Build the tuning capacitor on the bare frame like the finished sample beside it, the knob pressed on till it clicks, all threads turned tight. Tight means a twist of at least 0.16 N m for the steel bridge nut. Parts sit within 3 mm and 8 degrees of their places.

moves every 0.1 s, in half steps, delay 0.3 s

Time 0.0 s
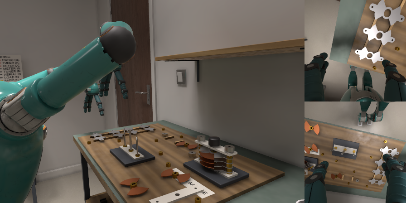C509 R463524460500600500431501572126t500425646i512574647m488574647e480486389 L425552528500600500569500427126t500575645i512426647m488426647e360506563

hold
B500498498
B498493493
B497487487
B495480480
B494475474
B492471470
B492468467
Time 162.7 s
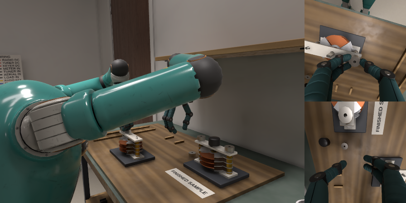C509 R523556445500600500416500446040t500471645i512528647m488527646e528507370 L471558464502600499441502581018t500518645i512483646m488484646e441519531

L502498501t500494498i500505499m500504499
L502496501500496500500t500498500i500502500m500501500
L502496501501482498500t500501500i500499500m500499500
L500496500501462498500t500502500i500498500m500498500
L500498500498426499500t500503499i500497499m500497499
L500500500498396499500t500504500i500497500m500496500e489470501
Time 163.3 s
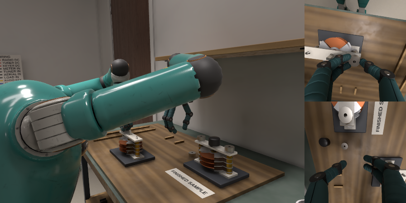C509 R523556445500600500416500446040t500471645i512528647m488527646e528507370 L471557464501600499444501583019t500519646i512482647m488483646e441519531

L499500498498382499500t500503500i500497500
L499498498498380499500i500498500
L499500498498382501500
L501500498498380501500m500499500e493474496
L501500498498378499500m500499500
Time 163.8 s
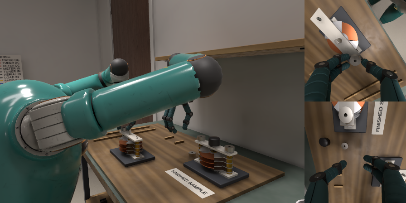C509 R523556445500600500416500446040t500471645i512528647m488527646e528506370 L471557464503600500401502515027t500523645i512478647m488479646e440514531

L501500498500378500500t500501500
L501502498500380500500m500499500e495476496
L502500499498380499500
L502498499498380499500
L502498501500380500500e491470495
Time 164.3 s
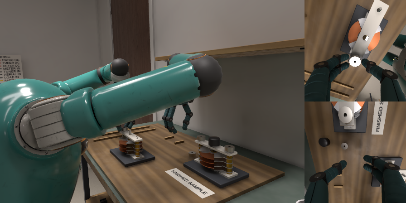C509 R523556445500600500416500446040t500471645i512528647m488527646e528506370 L471557463501600502444502417029t500524646i512477647m488478646e439508530

L500500500500382500500
L502500501498380499500
L502502501498380499500
L501500502500380500500e488476497
L499500502500382500500
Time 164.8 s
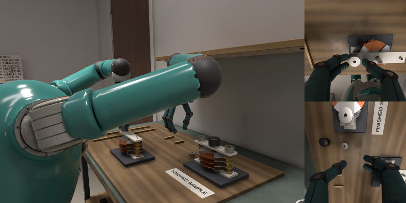C509 R523556445500600500416500446040t500471645i512528647m488527646e528506370 L472557463500600501549501413030t500524646i512477647m488477646e437501529

L500500500498382499500
L499500502498380499500e487476496
L499500502500380500500
L498500499500380500500
L498500499499382502500e488474492
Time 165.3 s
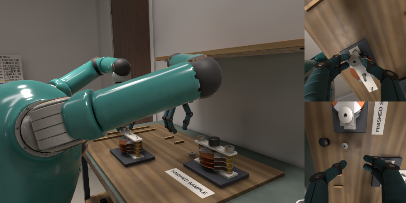C509 R523556445500600500416500446040t500471645i512528647m488527646e528507370 L472557464500600500600500506030t500524646i512477647m488477646e434496528

L499500502498380499500
L498500501500380500500
L496500501500380500500
L498500499500390500500e488474490
L500500500498430499500
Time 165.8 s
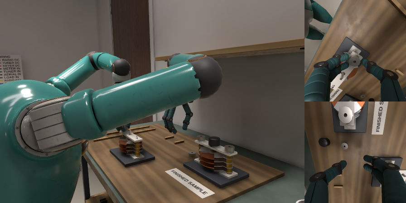C509 R523556445500600500416500446040t500471645i512528647m488527646e528507370 L472557464501600499538500593030t500524646i512477647m488477646e430489527

L501500498498474499500
L500500500500496500500
hold
Lt500496500i500504500m500504500
L500500500500506500500t500495500i500505500
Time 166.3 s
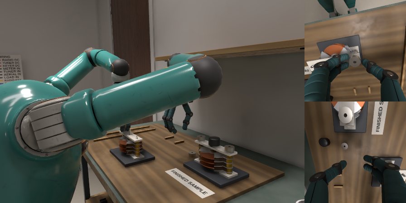C509 R523556445500600500416500446040t500471645i512528647m488527646e528507370 L472557464502600499474501596030t500524646i512477647m488477646e428484525

L500502500500510500500t500495500m500504500
L500504500500518500500t500495500i500505500m500504500
L502502501500532500500t500501500i500505500m500504500
L502502501500566500500t500501500i500501500m500504500
L502500501500598500500t500494498i500504498m500502499
L502500501502614501500t500485495i500510496m500507497e510520509
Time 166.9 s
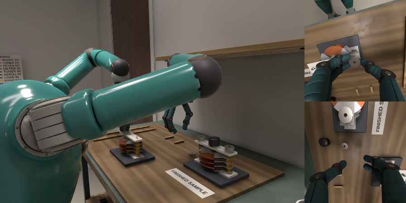C509 R523556445500600500416500446040t500471645i512528647m488527646e528507370 L472557464502600499482501598022t500520646i512481647m488481646e428485525

L502500501502618501500t500478491i500515494m500513494
L501500498500620500500t500482493m500513495
L501500498500620500500t500482492i500516494m500514494e511520505
L500500500500620500500t500481492i500516494m500515495
L500500500501620498500
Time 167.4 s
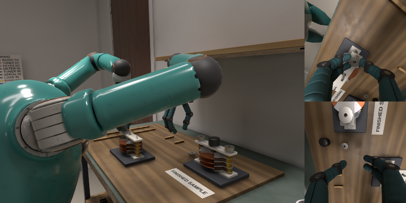C509 R523556445500600500416500446040t500471645i512528647m488527646e528506370 L472557464500600499563500578017t500517645i512483646m488484646e431490527

L500498500501618498500t500481491m500515494e510520503
L500498500502618501500t500480491i500517494
L500500500502618501500
L500500500501618498500e508518502
L500498500501618498500
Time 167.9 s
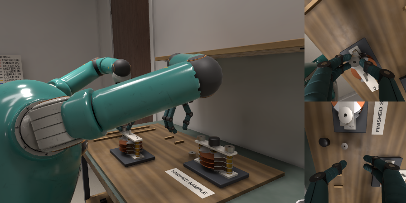C509 R523556445500600500416500446040t500471645i512528647m488527646e528506370 L472558464500600500597500478016t500517645i512483646m488484646e434497529

L501498502500618500500
L501498502502620501500e507522506
L501498502502620499500
L501498502501618498500
L501498502500620500500e503520505
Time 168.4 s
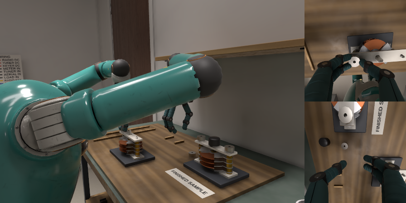C509 R523556445500600500416500446040t500471645i512528647m488527646e528506370 L472558463500600501525501403016t500517645i512484647m488484646e437503529

L501498502502618501500
L501498502502610499500
L504498501500570500500
L504498501500528500500
hold
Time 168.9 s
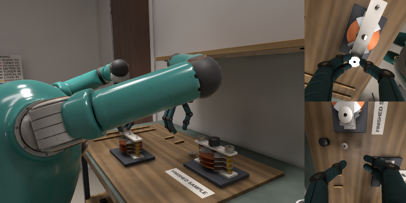C509 R523556445500600500416500446040t500471645i512528647m488527646e528507370 L471558464501600501424502435016t500517645i512484647m488485646e439509530

hold
L504498501500538500500e499502502
L504498501501578498500
L504498501501594498500
L504498501501598498500e504516499
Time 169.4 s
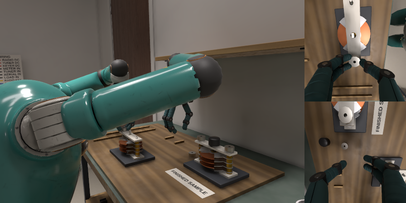C509 R523556445500600500416500446040t500471645i512528647m488527646e528506370 L471558464501600501407502462016t500518645i512484647m488485646e439511531

L504498501502598501500
L504498501502592501500
L504498501500556500500
hold
L502498501501504498500
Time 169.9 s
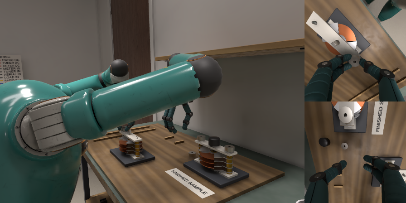C509 R523556445500600500416500446040t500471645i512528647m488527646e528506370 L471558464502600500409502542016t500517645i512483647m488485646e440515531

hold
L502498501500506500500
L502498501500532500500
L504498501500556500500e502508501
L502498501500544500500
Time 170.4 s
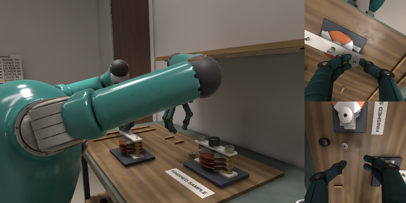C509 R523556445500600500416500446040t500471645i512528647m488527646e528506370 L471558464502600500423501564016t500517645i512483647m488485646e441517531

L502498501501518498500
hold
hold
hold
Lt500483493i500515494m500512496
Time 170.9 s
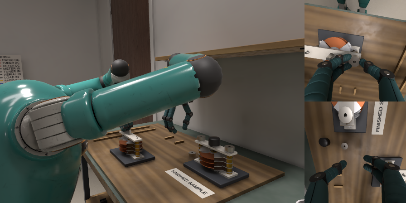C509 R523556445500600500416500446040t500471645i512528647m488527646e528506370 L471558464502600499445501583016t500517645i512483647m488485646e441519531

L502496501t500493497i500506498m500505498
Lt500501500i500499500m500499500
L502496501500498500500t500502500i500498500m500498500
L502496501500484500500t500503500i500497500m500497500
L500496500500464500500t500503500i500497500m500496500
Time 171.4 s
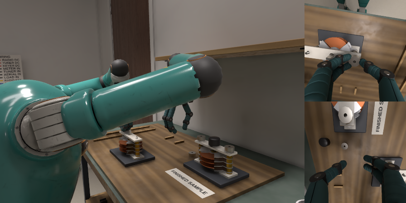C509 R523556445500600500416500446040t500471645i512528647m488527646e528506370 L471558464502600499445502583018t500518645i512483647m488484646e441519531

L498498499500432500500t500504500i500496500m500496500
L499500498498406499500t500503500i500497499m500496500e494478498
L499502498498394499500
L499500498498392499500e491474502
L499500498498392501500
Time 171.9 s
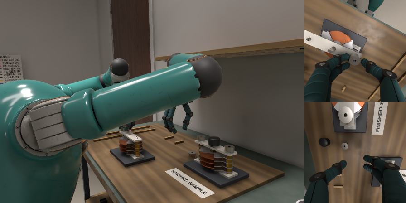C509 R523556445500600500416500446040t500471645i512528647m488527646e528506370 L472557464502600500418502557027t500523646i512478647m488479646e441517531

L501500498498394501500
L502500499500394500500i500501500e495474496
L500500500500392500500
L501498498498392499500
L501500498498400499500
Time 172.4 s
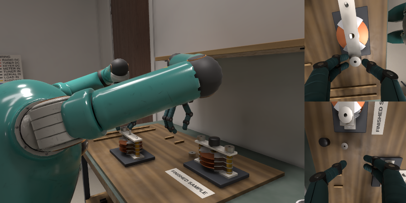C509 R523556445500600500416500446040t500471645i512528647m488527646e528506370 L472557464502600501408502462030t500524646i512476646m488477646e439511531

L500500500500438500500
L500500500500478500500e496490501
hold
L500500500500500500500
Lt500496500i500503500m500503500
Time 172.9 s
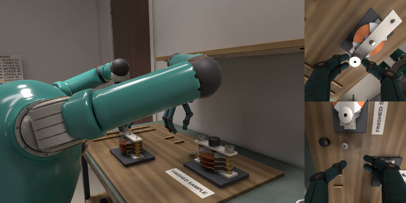C509 R523556445500600500416500446040t500471645i512528647m488527646e528507370 L472557463501600502461502408030t500524646i512477646m488477646e438506530

L500502500500504500500t500495500i500504500m500504500
L500504500500510500500t500495500m500504500
L498504499500520500500t500499500i500504500m500504500
L500502500500530500500i500504500m500504500
L499500502500548500500i500504500m500504500
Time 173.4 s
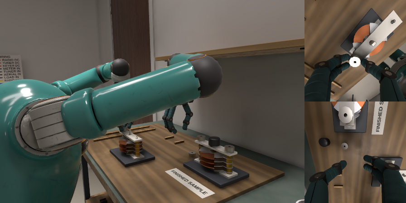C509 R523556445500600500416500446040t500471645i512528647m488527646e528506370 L472557463501600501460502408024t500521646i512480646m488480646e438505530

L499500502502564501500t500494498i500502499m500502499
L498500499502574501500t500485495i500507497m500506497e503512503
L500500500500570500500t500480492i500512495m500511496
L500500500500544500500m500511496
L502498501t500481492i500514495m500513496
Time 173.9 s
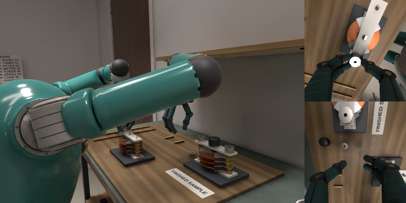C509 R523556445500600500416500446040t500471645i512528647m488527646e528506370 L471558464501600501426502433020t500520645i512483646m488484646e439508530

Lt500480491i500515494m500513495
L500500500
hold
hold
hold
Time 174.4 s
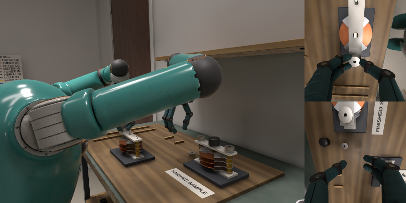C509 R523556445500600500416500446040t500471645i512528647m488527646e528506370 L471558464501600501411502455017t500518645i512483646m488484646e439510531

hold
L502500501500516500500
L504500501500532500500
L504500501500546500500
L504500499500552500500
L505500497498536499500
Li500517494m500508497
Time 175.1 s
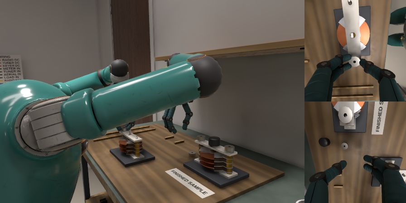C509 R523556445500600500416500446040t500471645i512528647m488527646e528506370 L471558464501600501405502468017t500518645i512483646m488485646e439511531

hold
L504500493500502500500
hold
L504500493500506500500
L504500495500532500500
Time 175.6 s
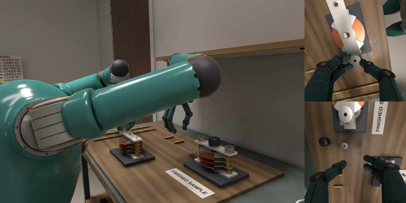C509 R523556445500600500416500446040t500471645i512528647m488527646e528506370 L471558465501600500401501488016t500518645i512482646m488488645e439513531

L504500495498558499500e502506499
L502500494498572499500
L502500494500576500500
L503500497500576500500
L503500497500572500500
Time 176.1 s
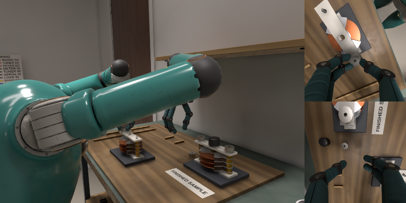C509 R523556445500600500416500446040t500471645i512528647m488527646e528506370 L471558464501600500401501516016t500518645i512482646m488488645e439514531

L500500494500546500500i500519492m500503499
L498498493500518500500
Lt500482492i500521491m500499500
hold
L498498493500506500500
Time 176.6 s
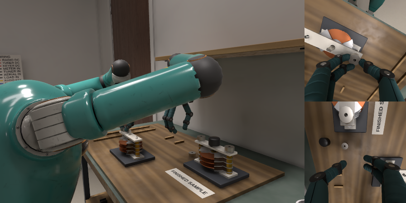C509 R523556445500600500416500446040t500471645i512528647m488527646e528507370 L472558465501600500423501564013t500516644i512481647m488492644e441518531

L498498493500532500500
L498498493500556500500e504508499
L498500493500544500500
hold
L494498492499506502500i500524490m500496502
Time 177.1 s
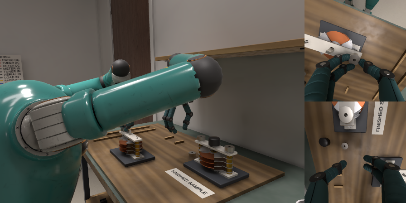C509 R523556445500600500416500446040t500471645i512528647m488527646e528506370 L472558465501600500434501575013t500516644i512480647m488492643e441519531

hold
L494500492
hold
hold
Lt500481491i500525489m500502499
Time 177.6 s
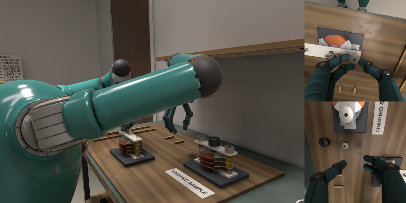C509 R523556445500600500416500446040t500471645i512528647m488527646e528506370 L472558465501600500444501583013t500516644i512479647m488492644e441519531

hold
Lt500483493i500524490m500509496
hold
hold
hold
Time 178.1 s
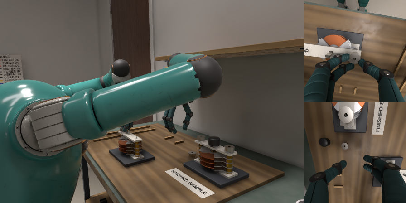C509 R523556445500600500416500446040t500471645i512528647m488527646e528506370 L472558465501600500445501583012t500515644i512480647m488492644e441519531

hold
R506506500500498500500 L497498497500492500500t500485494i500523491
R515516500500494500500 L497496497500484500500t500493498i500511497
R527534499500488500500 L499486498t500501500i500499500m500499500
R538548498500484500500 L498474499500494500500t500502500i500498500m500498500
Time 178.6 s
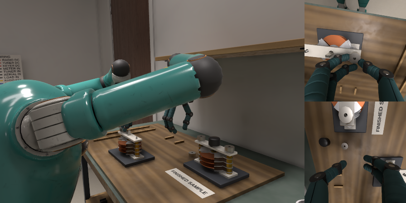C509 R523556445500600500416500446040t500471645i512528647m488527646e528506370 L472558464501600499444501583008t500515644i512480647m488498641e441519531

R542554498500482500500 L496464505500486500500t500503499i500497499m500496500
R542552499501482498500 L495464517499476502500t500506500i500494500m500488502
R532538499501488498500 L495470534499462502500t500506500i500497500m500485504e466474517
R519524499500492500500 L492478550500450500500t500505501i500500501m500485505
R510510501 L489486559500440500500i500502500m500489504
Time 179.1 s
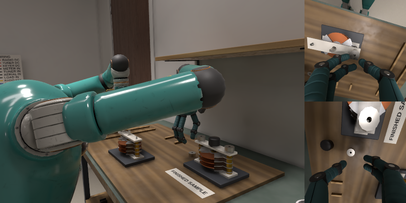C509 R532567445500600500424500435040t500471645i512528647m488527646e529513370 L472552465501600500434501575013t500517644i512478646m488496641e441516531

L488496565499436502500t500502501
L487502569501434502500m500496501
L487508567502434501500e435494523
L487516567502434501500e429494523
L488520563500436500500
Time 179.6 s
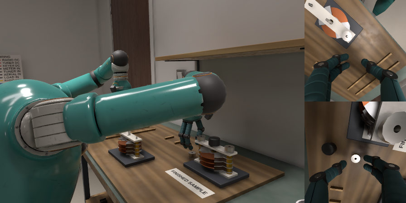C509 R536572445500600500427500431040t500471645i512528647m488527646e530516370 L469548480501600499406501533028t500523645i512477647m488479646e428512538

L492522552500444500500
L492524541500454500500
L495522526500470500500
L496520513502482501500
L498512506
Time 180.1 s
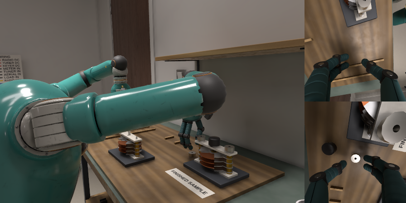C509 R536572445500600500427500431040t500471645i512528647m488527646e530516370 L466553497500600500403500476029t500524646i512477647m488478647e411512543

hold
hold
hold
R499520502t500505500i500495500m500495500
R499540504
R499542502t500505500i500495500
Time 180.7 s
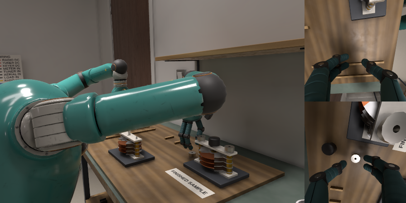C509 R536572445500600500427500431040t500471645i512528647m488527646e530516370 L466556499500600500406500465029t500524646i512477647m488478647e407513544

R500530500t500505500i500495500m500495500e501508496
R500518500t500505500i500495500m500496500
Rt500505500i500495500m500496500 L500500500
R500502500t500505500i500495500m500495500
R500502500t500505500i500495500
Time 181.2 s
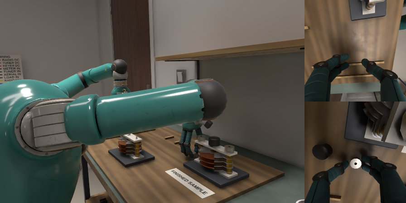C509 R536580445500600500427500431027t500477645i512522647m488522646e530519370 L466556499500600500406500465029t500524646i512477647m488478647e407513544

Rt500499500i500495500m500501500
Rt500503499i500498499m500498499
Rt500507497i500497498m500495498
hold
Ri500496499
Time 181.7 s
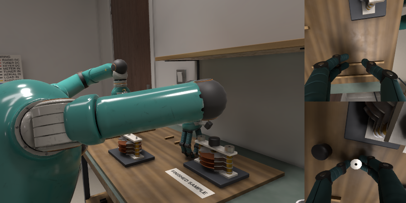C509 R536580446500600500427500431020t500480646i512517647m488519647e530519370 L466556499500600501406500465029t500524646i512477647m488478647e407513544

hold
hold
R500490500
R498476499500498500500m500494498
R484456498501486498500i500495498
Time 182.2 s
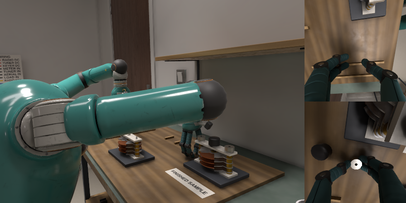C509 R536581446500600500427500431018t500482645i512517647m488519646e530520370 L466556499500600500406500465029t500524646i512477647m488478647e407513544

R466442495500472500500t500507498
R444436492500458500500
R426440489500446500500e494464490
R414446488500438500500
R408452486500436500500t500508497m500493498
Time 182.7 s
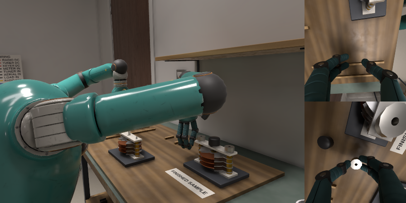C509 R531570445500600500438500422018t500482645i512516646m488518646e530516369 L466556499500600500406500465029t500524646i512477647m488478647e407513544

R408460486499438502500i500494498
R408464486499438502500
R408470486498438499500e493478517
R412476487500442500500
R424484491499452502500
